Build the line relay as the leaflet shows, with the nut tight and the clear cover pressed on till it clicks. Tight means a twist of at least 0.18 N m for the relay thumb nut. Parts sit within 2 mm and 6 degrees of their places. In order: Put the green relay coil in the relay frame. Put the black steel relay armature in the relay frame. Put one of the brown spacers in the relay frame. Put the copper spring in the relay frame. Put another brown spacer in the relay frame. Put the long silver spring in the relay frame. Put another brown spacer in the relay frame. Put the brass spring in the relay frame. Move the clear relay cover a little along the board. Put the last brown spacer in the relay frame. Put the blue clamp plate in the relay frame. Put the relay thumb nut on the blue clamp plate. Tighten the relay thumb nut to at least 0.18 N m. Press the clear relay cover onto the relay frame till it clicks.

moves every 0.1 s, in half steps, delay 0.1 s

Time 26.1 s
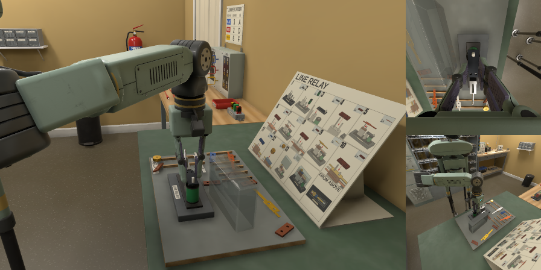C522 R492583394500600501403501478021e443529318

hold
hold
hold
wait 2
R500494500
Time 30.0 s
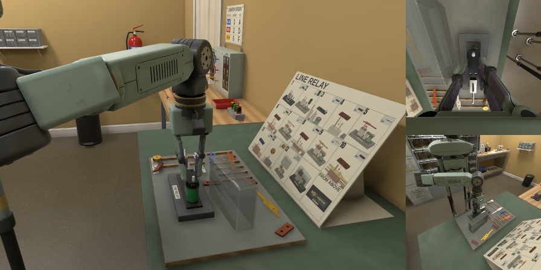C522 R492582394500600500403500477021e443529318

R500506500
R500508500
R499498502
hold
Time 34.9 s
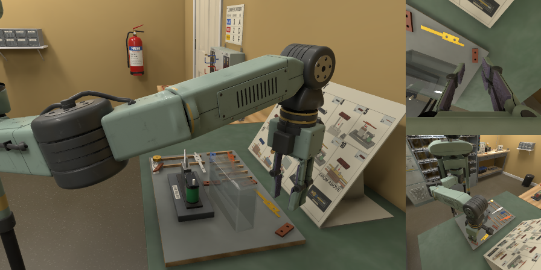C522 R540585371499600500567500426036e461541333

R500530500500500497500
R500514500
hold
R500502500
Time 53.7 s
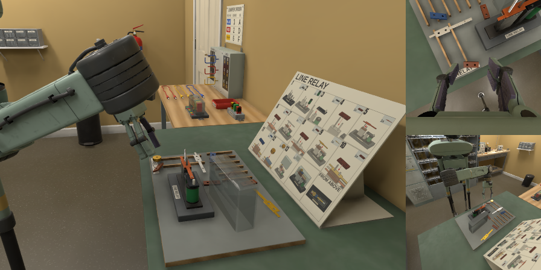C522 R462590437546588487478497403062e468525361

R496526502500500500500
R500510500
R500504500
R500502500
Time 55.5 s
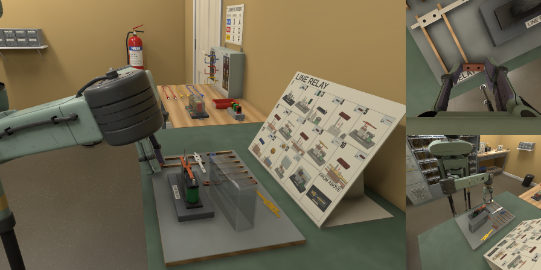C522 R466600436533594492477499403048e469535354

hold
hold
hold
R502502501501500498490
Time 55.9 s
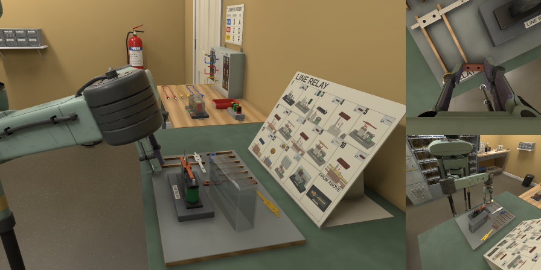C522 R466599436533594491477499403043e469535354

hold
hold
hold
R502490501
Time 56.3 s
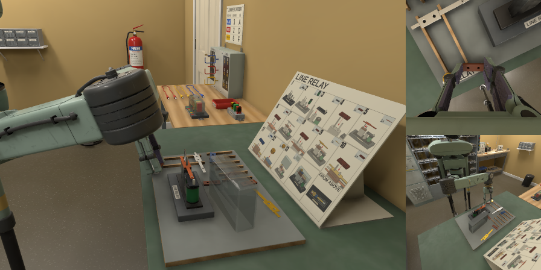C522 R466599436533594491477499403043e469534354

R502474501
R503442500
R504418495
R514402483499498504500
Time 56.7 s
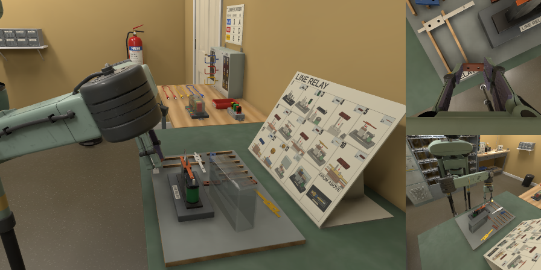C522 R467594436533594492477500403043e468532353

R529400467497492510500e477486456
R547418445497476528500e478518438
R560444430495462545500e475522432
R568468419497456552500e470512439
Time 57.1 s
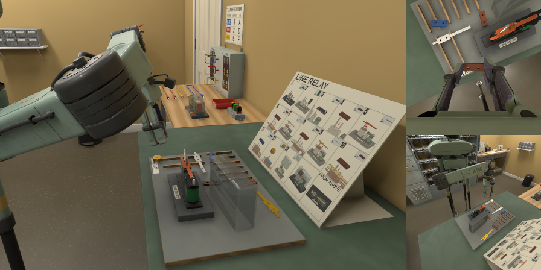C522 R473573428521598494489496401043e462531341

R570480417499456549500e475508452
R560488427504464540500e482504470
R543496450505472528500e489498485
R527504470501484516500e495496494
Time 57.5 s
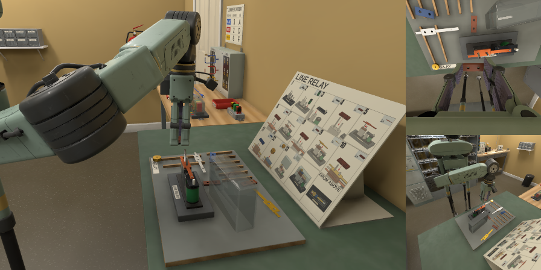C522 R485569413492600496516498401043e459532334

R512512487
R505514496
R501510498
hold
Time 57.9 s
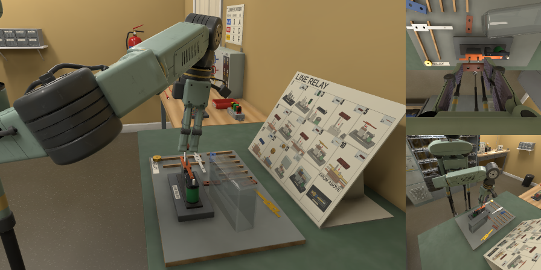C522 R489571409486599496523499403043e458532333

hold
hold
R502502501
R503504500499500502500
R503508500499500504500
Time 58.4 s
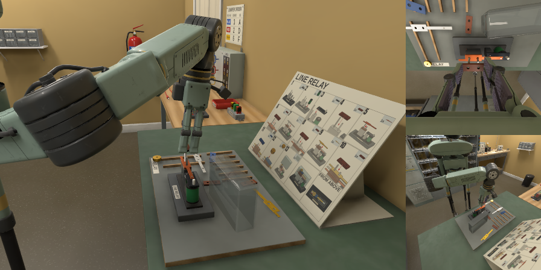C522 R489572409486599496523499403043e458532333

R502508501
R500506500
R500506500
R500508500
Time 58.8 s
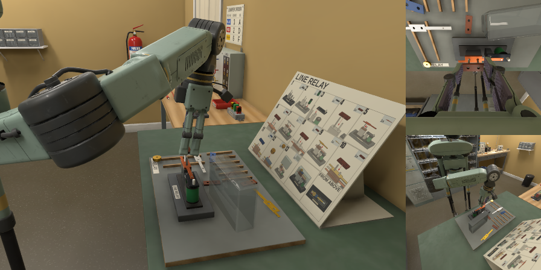C522 R490573409484599496523499403043e459533334

R500510500e496492499
R500510500e491482499
R500510500e491480499
R500510500e494488498
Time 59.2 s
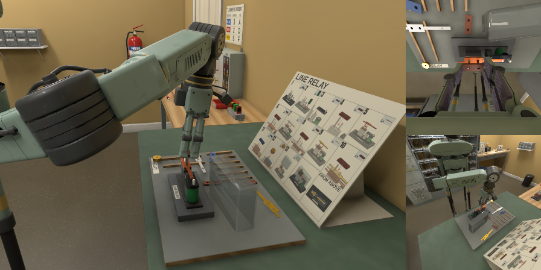C522 R490575409484599496523499403043e457531333

R500512500
R500510500
R500510500
R500510500
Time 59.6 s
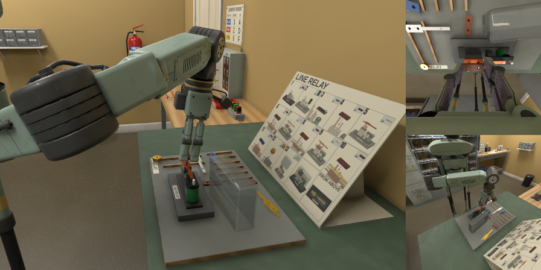C522 R490577409484599496523499403043e457531333

R500512500
R500512500
R500512500
R500510500
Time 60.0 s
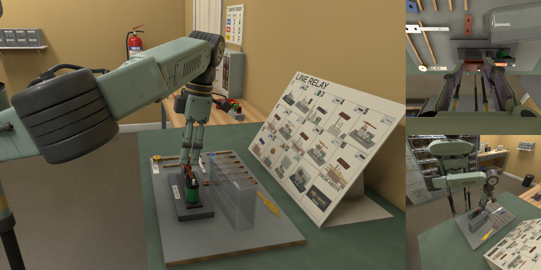C522 R490579409484599496523499403043e457532333

R500508500
hold
hold
hold
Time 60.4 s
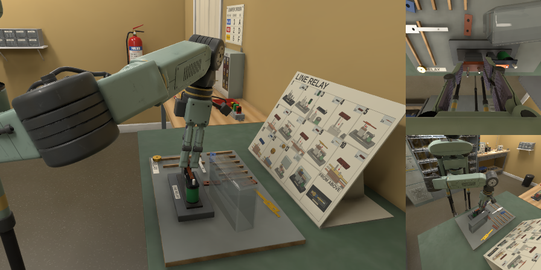C522 R490581409484599496523499403043e458532333

R500500500500500500510
R500500500500500500507
hold
hold
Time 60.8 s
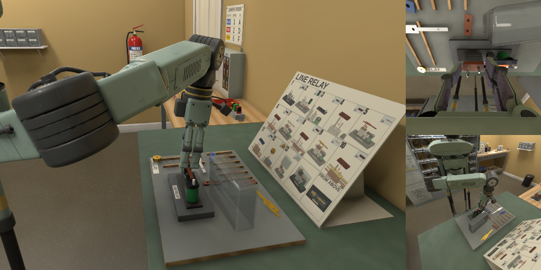C522 R490581409484599496523499403050e458532333

R500492500
R500480500
R504466508500494500476
R506456522501486498500
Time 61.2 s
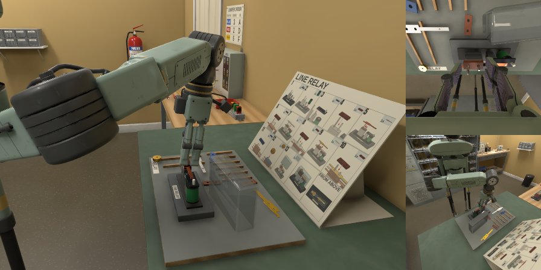C522 R490578409484599496523500403049e457531333

R508462530504470498500
R509482531510446497500
R512502531511428495500
R513514537511422495500e521520522
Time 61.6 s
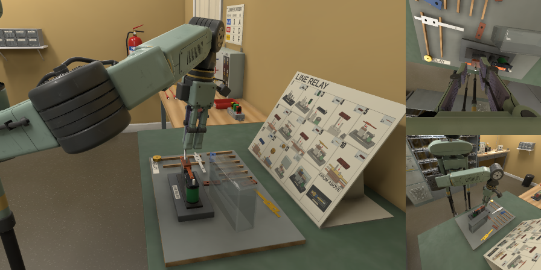C522 R492573416488599496555504417026e461532339

R513518544511422495500e516502526
R513520547509422494500
R515518545507424493500
R515522545507422493500
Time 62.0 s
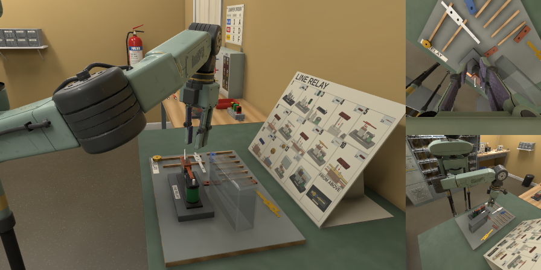C522 R494576424493600497588505453026e464533343

R514522539507420493500e509502521
R511520533506420492500e506496516
R509530529505434494500e509512514
R510556534504452495500
